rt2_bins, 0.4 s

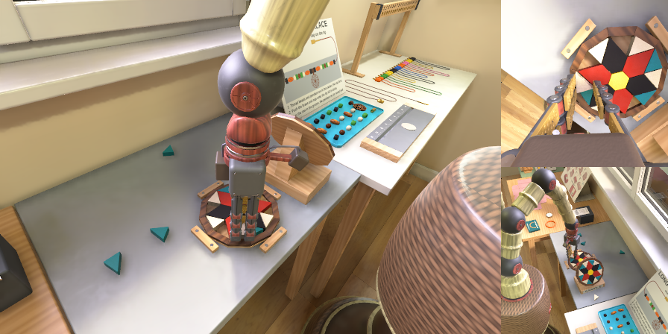R 286 402 803, 0 1 -100, 93 -36 0, 28. Camera 7 527 1202, 69 -33 -64, -39 -92 5

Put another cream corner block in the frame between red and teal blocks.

0 130 126 125 128 128 128 204
